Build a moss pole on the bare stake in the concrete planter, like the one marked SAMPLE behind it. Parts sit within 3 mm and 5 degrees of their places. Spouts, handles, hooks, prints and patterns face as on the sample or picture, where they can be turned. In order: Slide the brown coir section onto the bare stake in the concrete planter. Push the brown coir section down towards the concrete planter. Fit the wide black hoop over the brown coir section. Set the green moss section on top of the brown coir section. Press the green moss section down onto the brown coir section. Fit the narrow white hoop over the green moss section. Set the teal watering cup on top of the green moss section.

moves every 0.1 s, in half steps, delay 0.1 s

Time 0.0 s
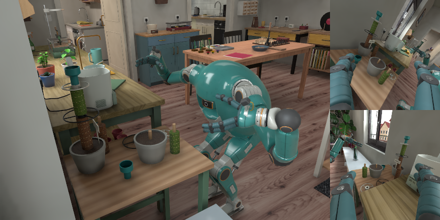C524 R475589600488508401403479510126t500425646i512574647m488574647e503640703 L540596447413507549542456580126t500575645i512426647m488426647e612650458

hold
R500496500 L500496500
R501490501e499492499 L500488500e506488500
R501480501e499484496 L501478501e507476502
R501470501e499474496 L503470500e508468503
R501462499e499466499 L501464499e507460502
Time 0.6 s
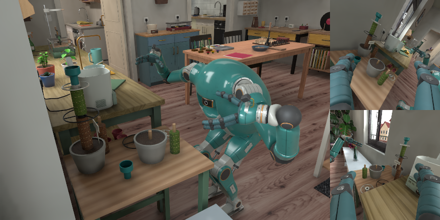C524 R475586600488507401403479510126t500425646i512574647m488574647e502639702 L540593447413507549542456580126t500575645i512426647m488426647e613647458

R501454499e496458498 L500454500500500500500e507452499
R500446500499500501500e493452498 L499446501e506448498
R499452501e496456498 L500452500e504452499
R500456500e497456500 L500456500e506456500
R500460500e500460500 L500460500e504460502
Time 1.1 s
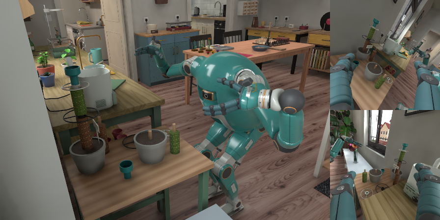C524 R475572600488507401403478510126t500425646i512574647m488574647e501627702 L540579447413507549542456580126t500575645i512426647m488426647e614634458

R500460500e499460499 L500460500499500501500e504460502
R500462500e499462499 L500462500e503462503
R501460501e499460499 L500460500e503460500
R501462501e500464500 L500462500e503462503
R500460500e500462500 L503460500e503460503
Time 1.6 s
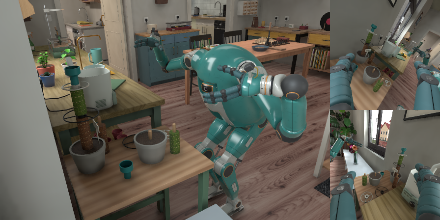C524 R475561600488507401403478511126t500425646i512574647m488574647e501616702 L540568447413507550542457580126t500575645i512426647m488426647e615622458

R500460500e501460499 L503460500e503458503
R500458500e503458500 L500458500e505456503
R501456501500500503500e503456500 L500456500e505454503
R503454500e503454500 L500454500e503454503
R501458499e503458500 L501458499e504456504
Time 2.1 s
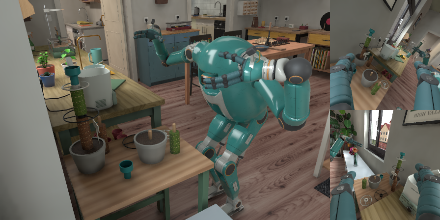C524 R475550600488506401403477510126t500425646i512574647m488574647e501605702 L540557447413507550542457580126t500575645i512426647m488426647e616610458

R500458500e504458499 L503458500500500500500e505456506
R501456501e506456500 L501456501e507454507
R501458501e507456502 L500456500499500501500e507452507
R500458500e508456501 L500458500e508452506
R500462500e510458502 L500464500e508454509
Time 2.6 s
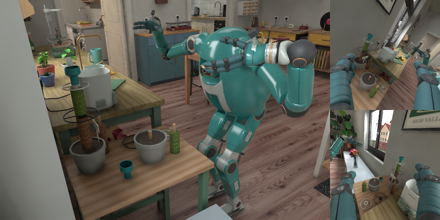C524 R476538600488506401403477510126t500425646i512574647m488574647e502593702 L541545447413506550543458580126t500575645i512426647m488426647e617597460

R500464500e511458501 L500464500e509454510
R497470500e514462501 L499470499501498499500e511454512
R496478498501500499500e516468500 L497482497e512460513
R495492497502500496500e510482499 L496496496500500497500e511474509
R495504497 L495504497502500496500e507488502
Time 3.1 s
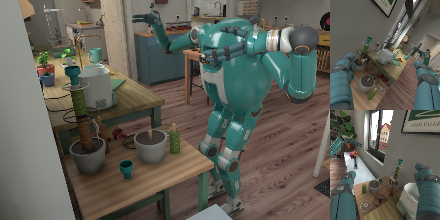C524 R476529600488507401403478510126t500425646i512574647m488574647e505582702 L540536447413506549542457580126t500575645i512426647m488426647e620585463

R496506498 L496506498
hold
hold
hold
hold
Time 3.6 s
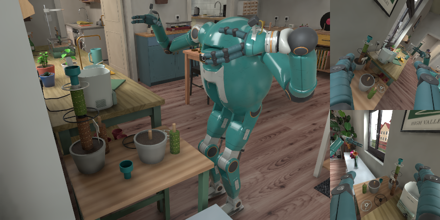C524 R475530600488507401403479510126t500425646i512574647m488574647e506582701 L540537447413508549541456579126t500575645i512426647m488426647e620583463

B501503499
B502507497
B503513495
L502500496 B505518493
B507522492
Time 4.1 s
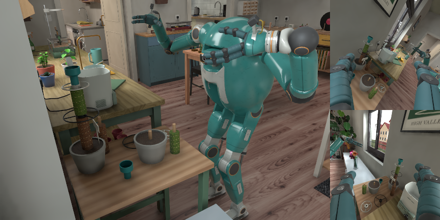C524 R476530597487507401403479511126t500425646i512574647m488574647e507582699 L539537444414508550542456579126t500575645i512426647m488426647e620583460

B508526490
B509530489
B509532487
B510534487
B510535486
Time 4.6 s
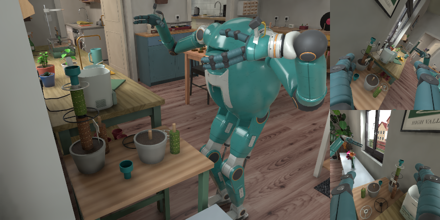C524 R479530586483507402404479515126t500425646i512574647m488574647e514582687 L536537429416508554546456577126t500575645i512426647m488426647e618583444

B510536486
B511536486
B511535487
B510533487
B509531488
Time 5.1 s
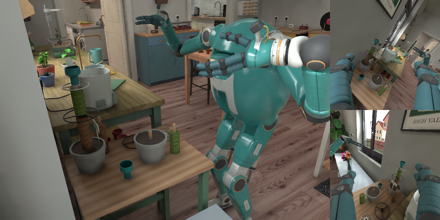C524 R483530573478507403404479520126t500425646i512574647m488574647e524582671 L532537414419507558549456575126t500575645i512426647m488426647e614583422

B508528489
B506523491
B505519492
B504515494
B503510496
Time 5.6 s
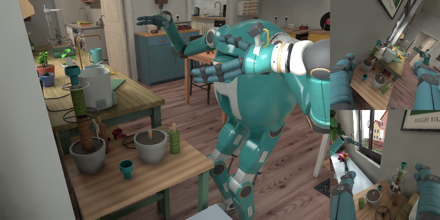C524 R485530562474507404405479524126t500425646i512574647m488574647e530582659 L528537401421507561552456573126t500575645i512426647m488426647e610583407

hold
hold
hold
hold
hold
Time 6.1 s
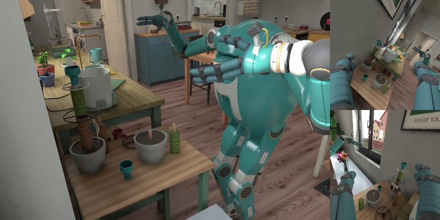C524 R486530561474507404405479524126t500425646i512574647m488574647e531582657 L527537400422508562553456573126t500575645i512426647m488426647e610583404

R491500490501502499500t500501500i500499500m500499500
R478500482503504497500t500510500i500490500m500490500
R462498466503508495500t500512500i500488500m500488500
R446498451505510493500t500510499i500489499m500489499
R434498438506512492500t500508499i500490499m500490499
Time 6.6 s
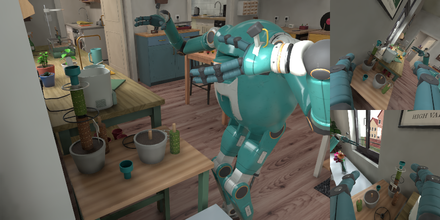C524 R481530557471510405406480527114t500434646i512565647m488565647e528576657 L527537400422507562553456573126t500575645i512426647m488426647e610583404

R429500432505514490500t500506500i500489500m500489500
R425500430505516490500t500506500i500488500m500488500e443428465
R425502433508516491500t500506500i500489500m500489500e434450449
R426510432508514491500t500507500i500495500m500495500
R428526433506514489500t500508500i500496500m500496500
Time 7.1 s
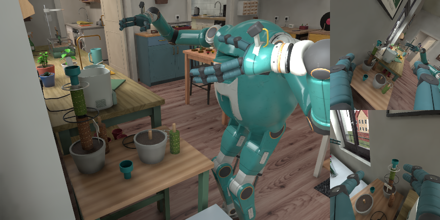C524 R459531537459519411409486539084t500446646i512546646m488546646e513557650 L527537400422508561553456573126t500575645i512426647m488426647e610583404

R434540438506516492500t500509500
R442560447506516492500t500504500i500493500m500493500
R456578459506516489500t500499500i500499500m500499500
R468590470506516489500t500499500i500499500m500499500
R481596479508516491500t500502500i500502500m500502500
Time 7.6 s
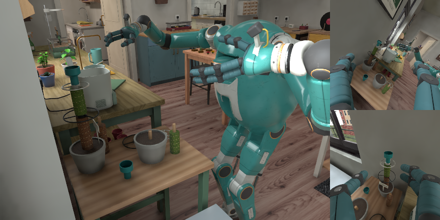C524 R443547524449529419414492551072t500452646i512542647m488542647e500561634 L527537400421508561553456573126t500575645i512426647m488426647e610583404

R487598485508516491500t500503500
R489602488506514489500
R491602490505514490500
R489600491506516492500
R489598491508516491500e509546476
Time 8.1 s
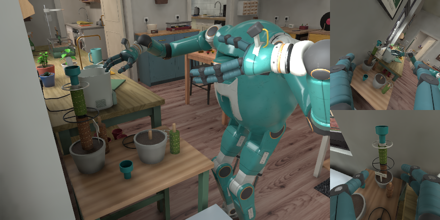C524 R440575520441538428422496562071t500455646i512543647m488543647e500575628 L527537400422508561553456573126t500575645i512426647m488426647e610583404

R491600490508514491500e507544475
R491600490508514491500e510548472
R489604491506516489500e512552468
R488594489506516492500
R489602488508514491500
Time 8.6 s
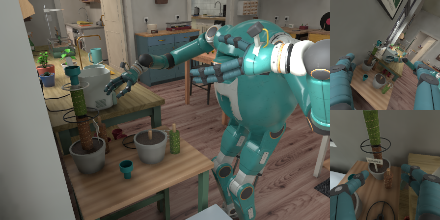C524 R437602518436548440431498572071t500455646i512543647m488543647e503588620 L527537400422507562553456573126t500575645i512426647m488426647e610583404

R491600490506514489500
R489592491505514490500e514536464
R492582491506512492500e512528468
R495558494506510495500e507520475
R497538497
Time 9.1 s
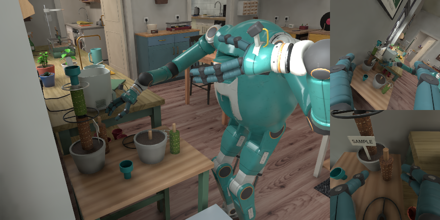C524 R434627515434557451440499580071t500455646i512543647m488543647e507600611 L527537400422507562553456573126t500575645i512426647m488426647e610583404

R499516499501502499500
hold
R500498500
hold
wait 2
R493504495t500502500i500498500m500498500
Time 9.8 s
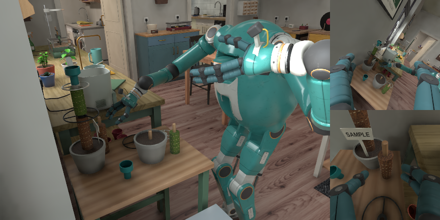C524 R434631515434558453442499581071t500455646i512543647m488543647e507602609 L527537400422507562553456573126t500575645i512426647m488426647e610583404

R486512491t500507500i500495500m500495500
R474522483t500502500i500498500m500498500
R465528478499500501500t500508499i500493499m500493499
R463530476t500503500i500497500m500497500
R467528478t500511498i500491499m500491499
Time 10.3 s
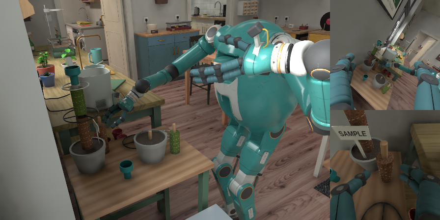C524 R429635512433558453442499581062t500460645i512539646m488539646e506602603 L527537400422507562553456573126t500575645i512426647m488426647e610583404

R476522481t500498500i500501500m500501500
R481516485
R485514489i500504501m500504501
R488510492t500505501i500495501m500495501
R493506495t500512500i500488500m500488500
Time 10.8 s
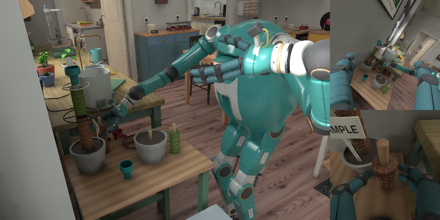C524 R422641507433558453441499581059t500461645i512538646m488538646e505601595 L527537400422507562553456573126t500575645i512426647m488426647e610583404

R496502498t500505500i500496500m500496500
R497502500t500509498i500493499m500493499
Rt500518494i500486496m500486496
Rt500529489i500477493m500477493
Rt500529489i500477493m500477493
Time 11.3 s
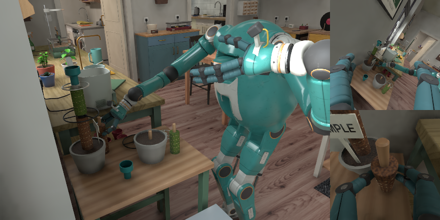C524 R421642507433557453441499581041t500471645i512529646m488529646e505601593 L527537400422507562553456573126t500575645i512426647m488426647e610583404

Rt500530489i500476493m500476493
hold
hold
R500490500
R503476500e491488508
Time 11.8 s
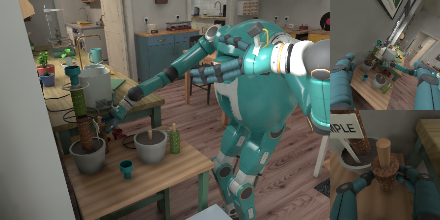C524 R421641507433558453441499581040t500472645i512529646m488529646e505601593 L527537400422507562553456573126t500575645i512426647m488426647e610583404

R509450498e486482515
R517432495500498500500t500528489
R542428490500486500500
R560430487500474500500
R570438486501468499500
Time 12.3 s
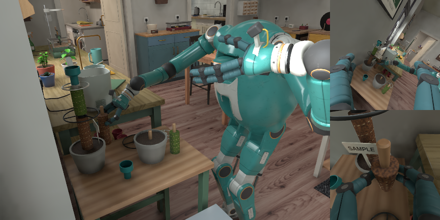C524 R427626505437557448436499577040t500472645i512529646m488529646e502597598 L527537400422507562553456573126t500575645i512426647m488426647e610583404

R573438483501464499500e485462540
R575440482500464500500e484458536
R575440482500464500500
R576440481501464499500
R576442481501464499500
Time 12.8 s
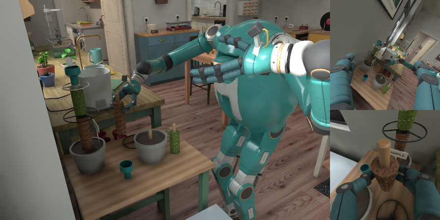C524 R448610500457558431415499553040t500472645i512529646m488529646e499588608 L527537400422507562553456573126t500575645i512426647m488426647e610583404

R575450482501466499500
R573458483500468500500
R568474483499472499500
R559494485500478497500
R555508486500488500500
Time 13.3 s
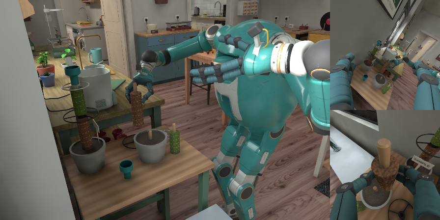C524 R468600495478559422404499527040t500472645i512529646m488529646e496581611 L527537400422507562553456573126t500575645i512426647m488426647e610583404

R548514487500496500500
R537514491
R526510493e503506497
R513506497
hold
